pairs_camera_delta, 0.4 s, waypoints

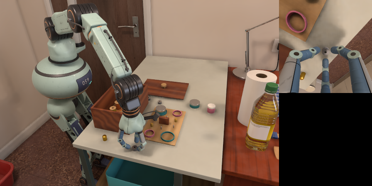R -19 196 835, 6 85 52, -30 52 -80, 32, tips 0 -24 146, 21 12 146, -21 12 147. Base. Camera 1426, -7 -85 -52

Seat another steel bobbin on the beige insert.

position x=+1 y=+10 z=+6 rotation rx=-0.2 ry=+0.1 rz=-0.1 grip=-13 thumb thumb_x=+0 thumb_y=+6 thumb_z=+0 index index_x=-5 index_y=-3 index_z=+0 middle middle_x=+7 middle_y=-4 middle_z=+0 | base forward=-1 left=+0 turn_left=+0.0
